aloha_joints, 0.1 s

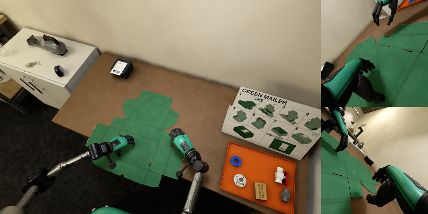R joints 51 33 -8 69 94 -62 -71, 694 -264 79, 46 39 -80, 44 68 59, 48, tips 15 16 124, 21 77 125, 4 79 125, -12 81 122, -27 83 109. L joints 62 22 -52 100 36 -75 28, 576 -12 34, 2 -5 -100, -88 48 -5, 83, tips 15 2 124, 21 -96 125, 4 -96 125, -12 -97 122, -27 -94 107. Torso joints 163. Base. Camera 385 -350 1027, 44 20 -87, 30 -95 -7
[1.079, 0.387, -0.904, 1.740, 0.629, -1.317, 0.492, 0.87, 0.015, 0.002, 0.124, 0.021, -0.096, 0.125, 0.004, -0.096, 0.125, -0.012, -0.097, 0.122, -0.027, -0.094, 0.107, 0.883, 0.578, -0.146, 1.209, 1.633, -1.074, -1.232, 0.50, 0.015, 0.016, 0.124, 0.021, 0.077, 0.125, 0.004, 0.079, 0.125, -0.012, 0.081, 0.122, -0.027, 0.083, 0.109, 0.163, 0.000, 0.000, 0.000]

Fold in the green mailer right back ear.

[1.045, 0.388, -0.919, 1.723, 0.602, -1.271, 0.492, 0.87, 0.015, 0.003, 0.124, 0.021, -0.096, 0.125, 0.004, -0.096, 0.125, -0.012, -0.097, 0.122, -0.028, -0.097, 0.106, 0.983, 0.488, -0.108, 0.917, 1.769, -1.224, -1.621, 0.53, 0.015, 0.014, 0.124, 0.021, 0.080, 0.125, 0.004, 0.080, 0.125, -0.012, 0.081, 0.122, -0.027, 0.084, 0.109, 0.163, 0.000, 0.000, 0.000]
